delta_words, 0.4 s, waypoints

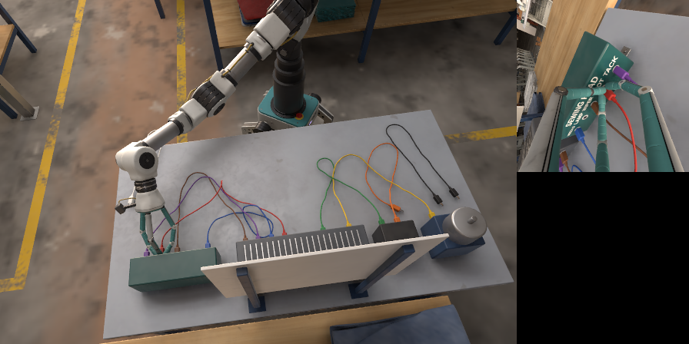R -349 977 269, 10 66 -75, -8 75 65, 3, tips 0 0 194, 11 5 199, -11 4 198. Base. Camera 1039, -5 87 49, 100 6 0

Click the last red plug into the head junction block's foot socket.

R right 1 down 6 near 6 tipaway 0 open 31t500515494i466481482m535482482 B500500500
